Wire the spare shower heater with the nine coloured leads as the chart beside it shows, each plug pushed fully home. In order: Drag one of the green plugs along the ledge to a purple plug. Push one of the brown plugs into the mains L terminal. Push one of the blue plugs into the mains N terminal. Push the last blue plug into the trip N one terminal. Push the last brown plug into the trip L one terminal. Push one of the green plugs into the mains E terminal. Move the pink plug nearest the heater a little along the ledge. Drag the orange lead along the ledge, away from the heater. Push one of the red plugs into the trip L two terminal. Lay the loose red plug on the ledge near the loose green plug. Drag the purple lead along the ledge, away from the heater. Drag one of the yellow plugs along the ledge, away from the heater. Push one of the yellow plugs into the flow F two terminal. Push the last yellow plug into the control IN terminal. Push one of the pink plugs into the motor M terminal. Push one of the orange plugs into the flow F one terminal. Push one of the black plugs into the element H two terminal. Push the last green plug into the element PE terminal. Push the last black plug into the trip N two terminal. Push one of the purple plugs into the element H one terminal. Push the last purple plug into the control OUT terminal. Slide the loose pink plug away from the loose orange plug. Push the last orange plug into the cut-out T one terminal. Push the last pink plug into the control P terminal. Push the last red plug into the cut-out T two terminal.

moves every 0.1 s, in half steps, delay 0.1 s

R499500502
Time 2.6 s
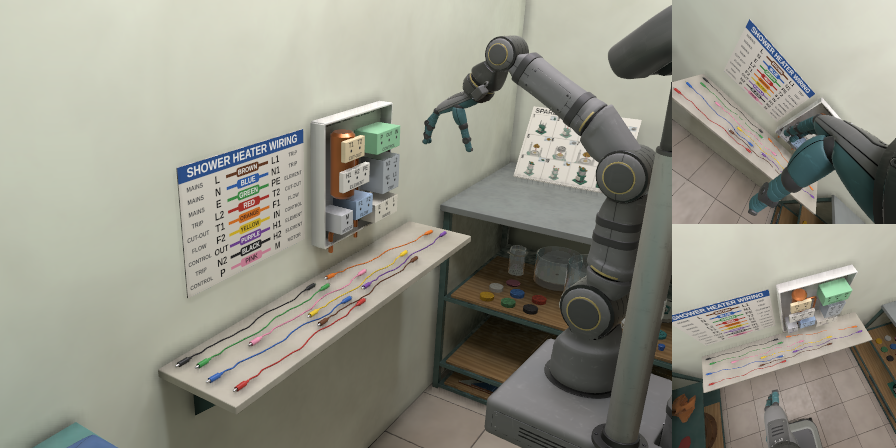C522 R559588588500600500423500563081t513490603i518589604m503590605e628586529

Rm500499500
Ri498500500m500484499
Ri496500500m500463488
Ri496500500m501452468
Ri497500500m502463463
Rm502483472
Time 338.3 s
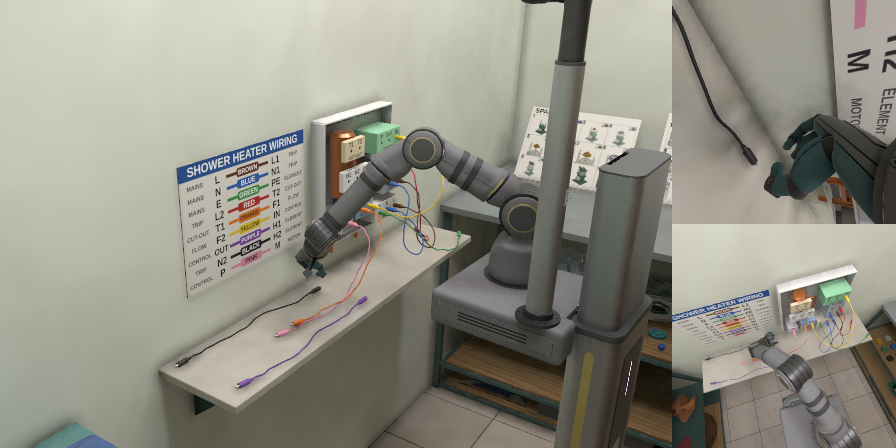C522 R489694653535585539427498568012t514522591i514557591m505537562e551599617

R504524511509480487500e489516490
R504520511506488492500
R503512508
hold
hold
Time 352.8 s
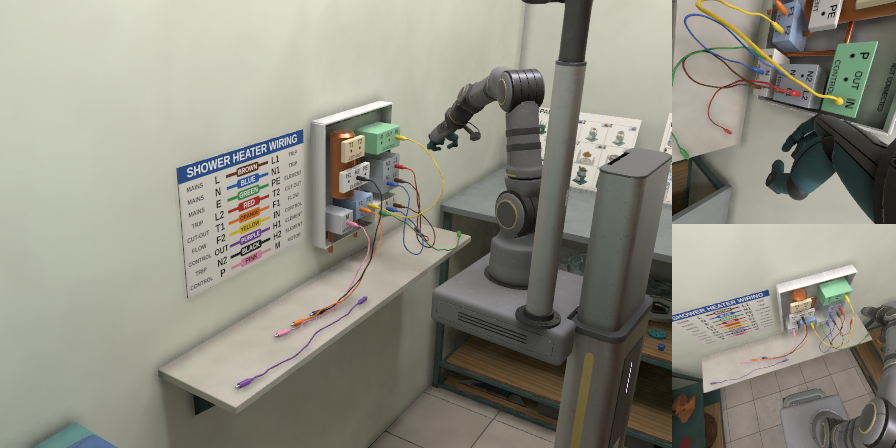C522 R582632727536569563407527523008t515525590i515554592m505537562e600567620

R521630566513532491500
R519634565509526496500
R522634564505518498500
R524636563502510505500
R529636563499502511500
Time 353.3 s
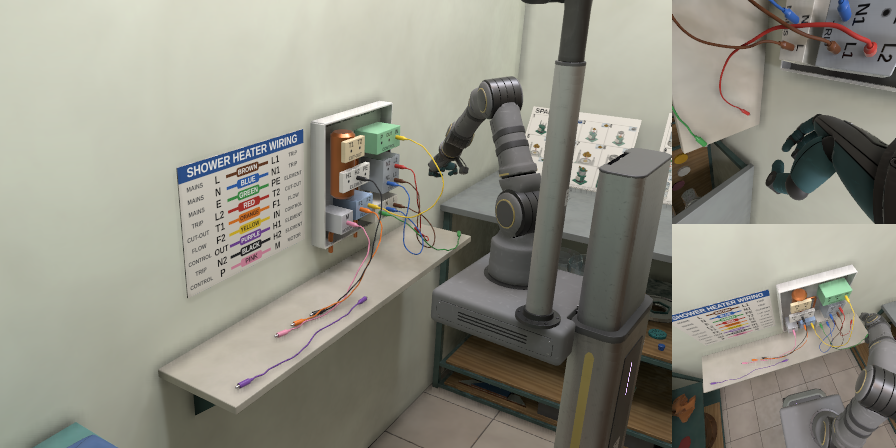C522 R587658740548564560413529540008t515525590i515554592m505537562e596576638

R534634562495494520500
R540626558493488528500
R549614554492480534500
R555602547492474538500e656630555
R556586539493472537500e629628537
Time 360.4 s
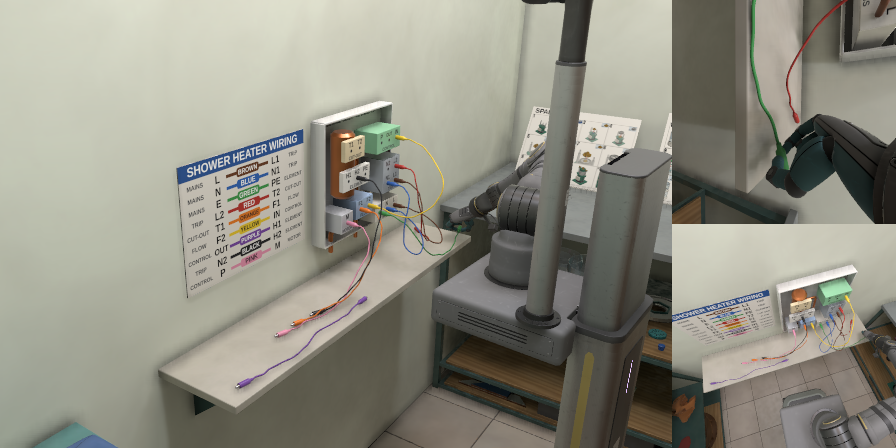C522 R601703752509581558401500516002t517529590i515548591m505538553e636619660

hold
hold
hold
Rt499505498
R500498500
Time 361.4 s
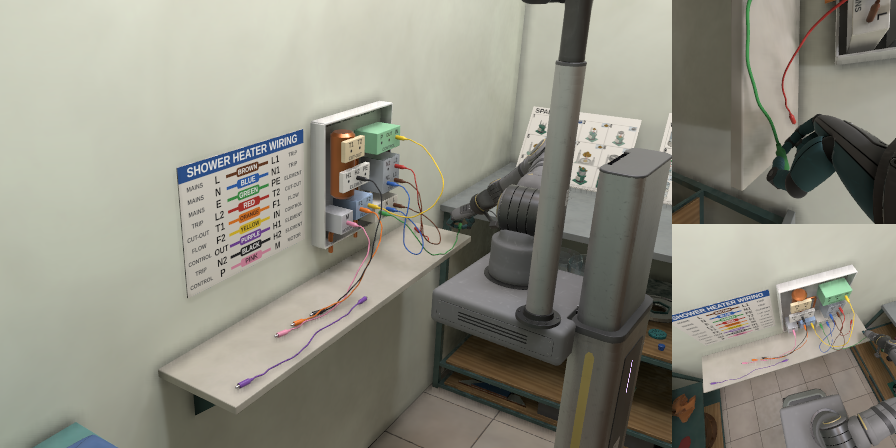C522 R601699750508582556401501513002t516529590i515548591m505538553e636613658

R521466390466472492500t500506497i501495497
R517476372464468491500t500507496i502493496
R510488362464468491500t500508496i502492495
R501498358466468492500t500509495i501491495
R491506357466468492500t500511495i501490494
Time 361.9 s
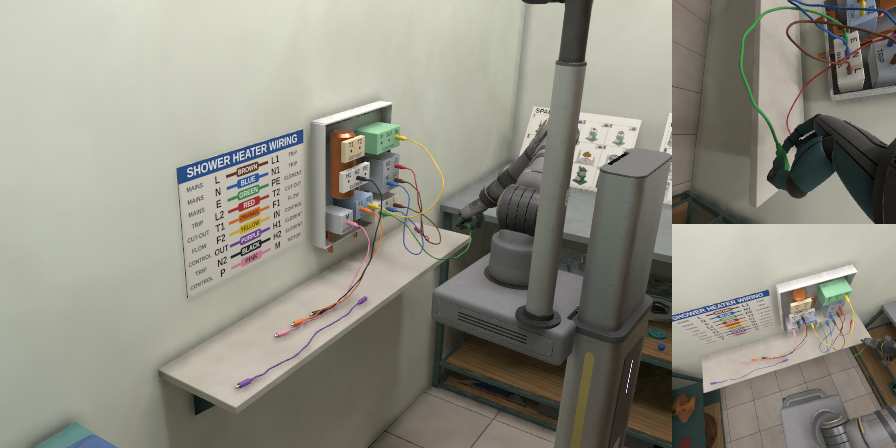C522 R604693727504592540400507493002t516529590i516548591m505538553e637598651

R481510359469468491500
R472514359472468493500t501512495i502489494e479456479
R464514361474470494500
R454512363475470496500
R445508368477470497500
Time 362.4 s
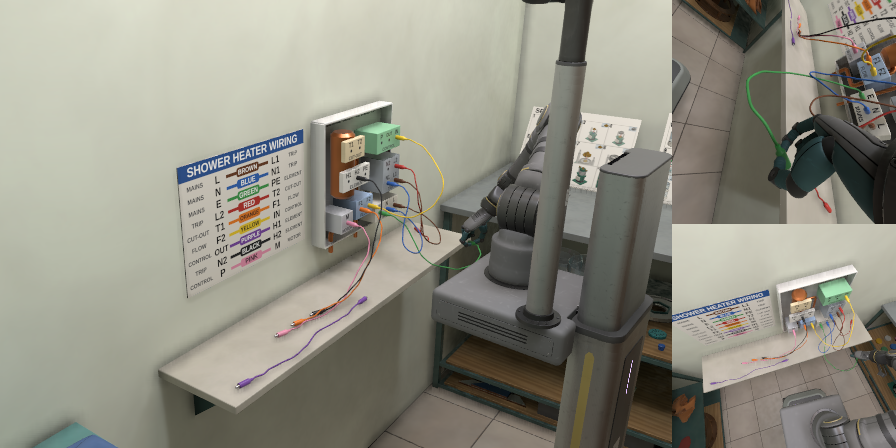C522 R600696699502597523404509472000t514530590i520548591m505538553e633589647

R437502370479468498500
R429496373480468499500i497489493
R425488378483470498500
R418478386487470500500
R413466392487470503500
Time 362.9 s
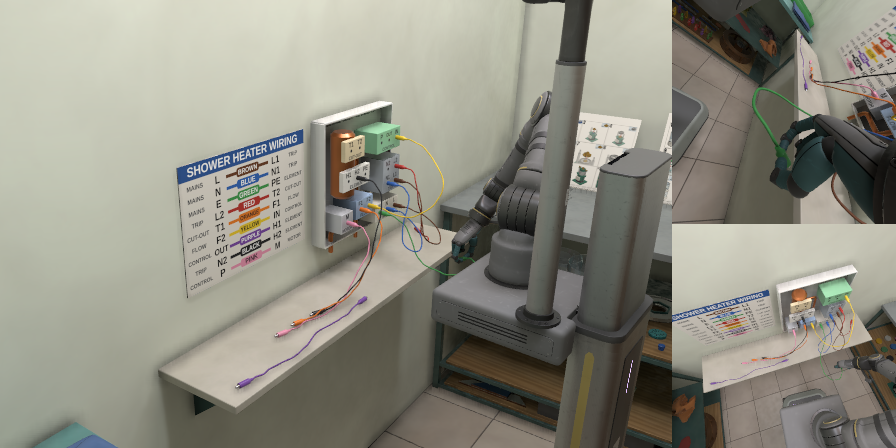C522 R587695674500599510413505452000t513530590i518548592m505538553e627583643

R409448404489470504500t504507497i499491495
R409432417490470506500t504508496i500490494
R413414437495472506500t504510495i501489493
R421398456496472507500t502512494
R430384479500476509500i501488493
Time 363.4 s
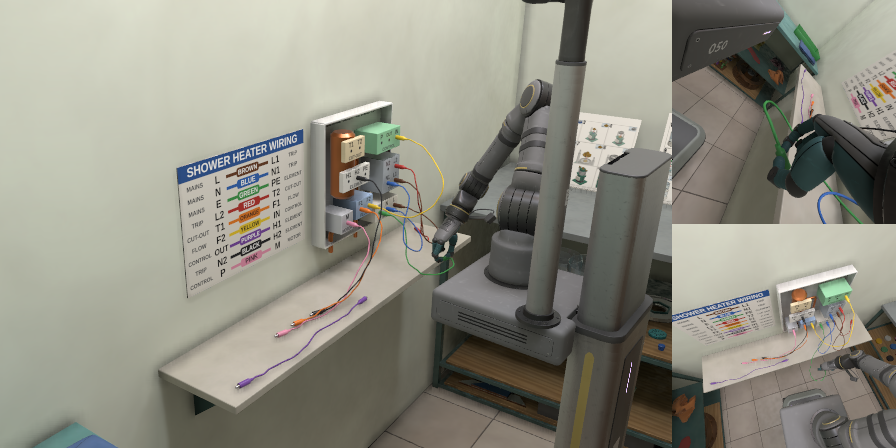C522 R570683657496600505424500435001t516529590i516548592m505538553e618574635

R439374501502478510500i502489493
R448370519505482512500
R454368533507484513500
R457370546509486513500t502511494i499488492
R459372556512486517500
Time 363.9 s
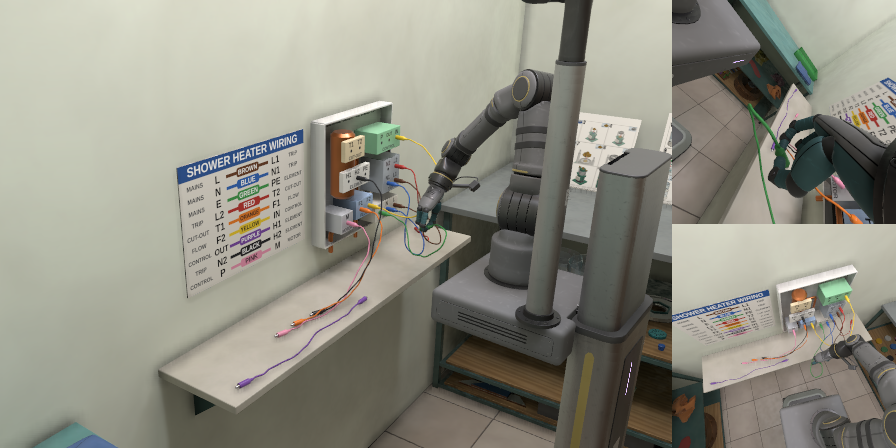C522 R559659658489599507433498426000t515530590i520548592m505538553e610567621

R455378565515488519500
R446390573518490522500i502489493
R430414579522490527500
R417442582525492530500
R411476576525494530500
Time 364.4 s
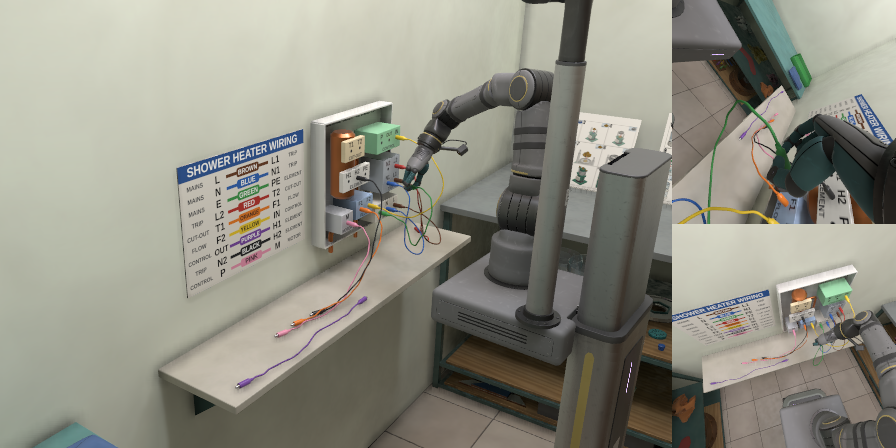C522 R547638671475595516440498420001t517529590i517548591m505538553e611568624

R413504568524496528500
R424520554518498522500
R439524541514500516500
R460520527
hold
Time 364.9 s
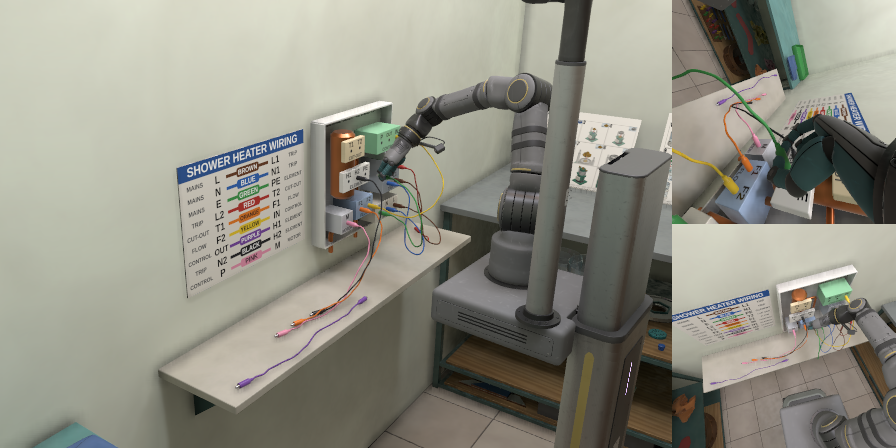C522 R532638682460588527443499418001t516529590i517548591m505538553e611574636

Rt501509496i500490494
Rt500506498i499493496
Rt501504498i500495497
Rt500505498
hold
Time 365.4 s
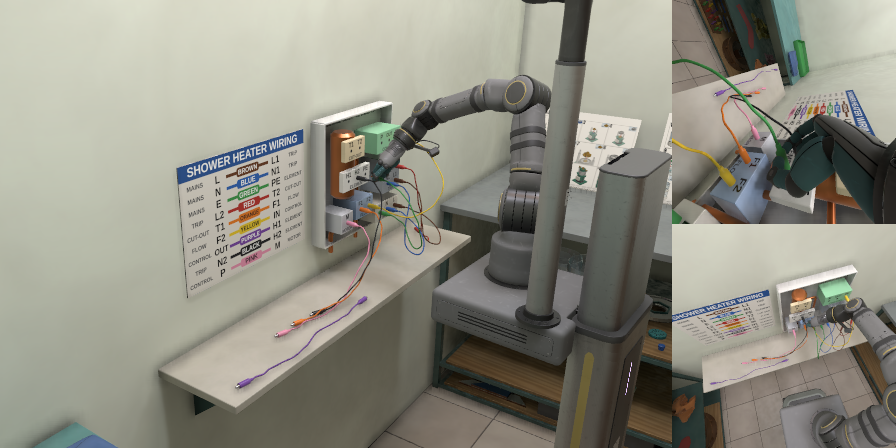C522 R530639683459587529442500418002t517529591i515548591m505538553e611574637

hold
R501498503
hold
hold
hold
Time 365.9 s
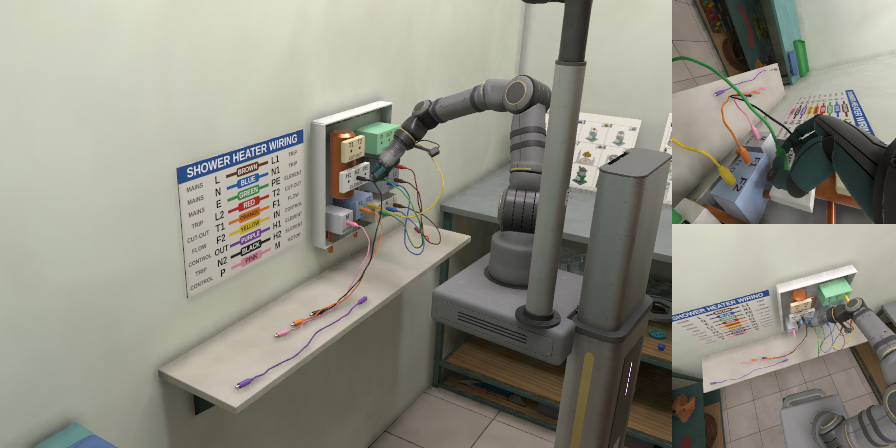C522 R530639684459587529442500419002t516529591i516548591m505538553e611574637

hold
R496498504500496500500
R492498507
R488498510500494500500
R487498509500494500500
R487496509
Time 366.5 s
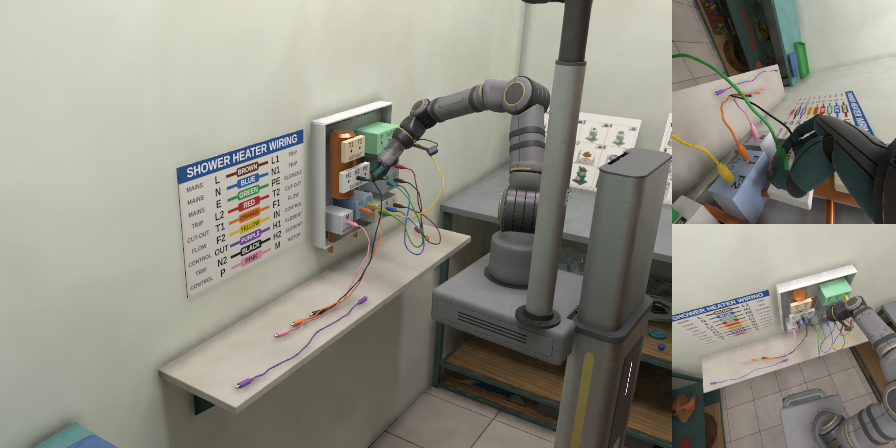C522 R529639685458587528444500417002t516529591i516548591m505538553e611576639

R487498509
R487498507500498500500
R489500508
R489498508
R489498508
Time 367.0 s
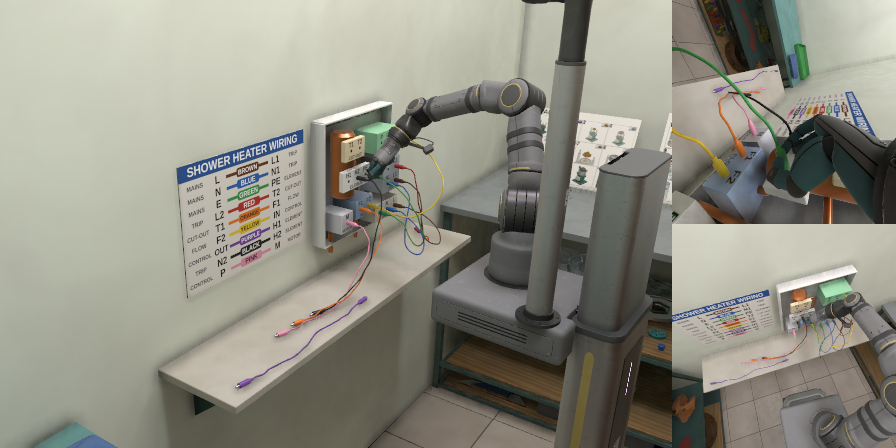C522 R526639686458587527446500416002t516529591i516548591m505538553e609577641

R492498507
Rt500507497i501493497
Rt500508496i501492496
Rt500509496i501491495
Rt500510495i501490494
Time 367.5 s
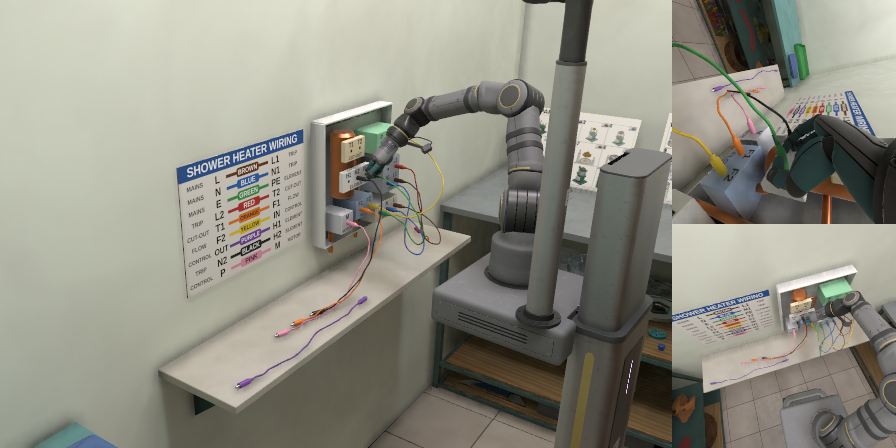C522 R526638687458587527446500416002t517529590i516548591m505538553e609578642

Rt500511495i502489494
Rt500512494i502489493
hold
R497500505500498500500t500514492i502486491
R494500504500490500500t500517490i500484489
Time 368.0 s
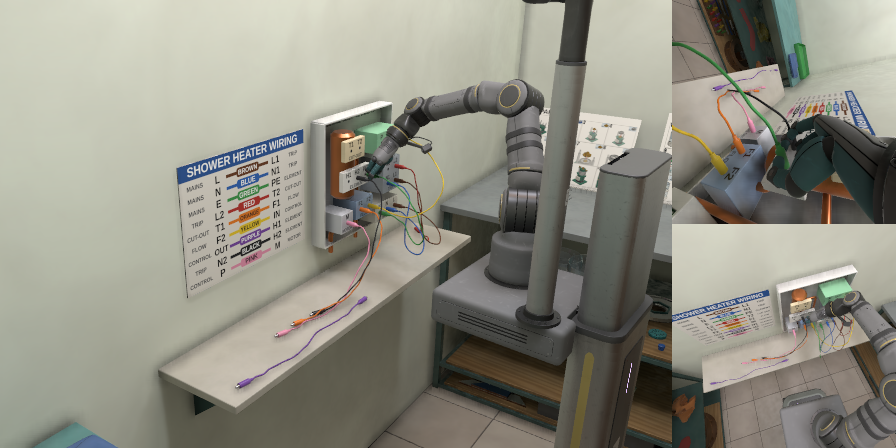C522 R526638687458587527446500416001t517529590i519548591m505538553e609578642

R491502504500482500500t501518490
R489502508500478500500
R488502510500480500500
R488500512500484500500
R488500512502488501500
